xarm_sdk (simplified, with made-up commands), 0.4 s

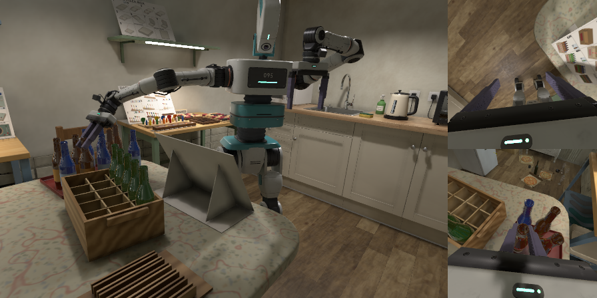R 179 -838 927, 50 -50 -71, -71 -70 0, 27. L 439 37 1129, 0 0 -100, 0 -100 0, 128. Base. Camera 1362 -559 1250, -92 27 -28, 27 96 4
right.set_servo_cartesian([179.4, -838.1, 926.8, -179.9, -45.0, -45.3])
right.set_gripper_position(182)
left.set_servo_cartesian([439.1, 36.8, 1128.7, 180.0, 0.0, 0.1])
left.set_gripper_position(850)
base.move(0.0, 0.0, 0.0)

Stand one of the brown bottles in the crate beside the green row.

right.set_servo_cartesian([189.1, -833.6, 977.8, -179.9, -44.9, -44.4])
right.set_gripper_position(117)
base.move(0.1, 0.0, 0.0)
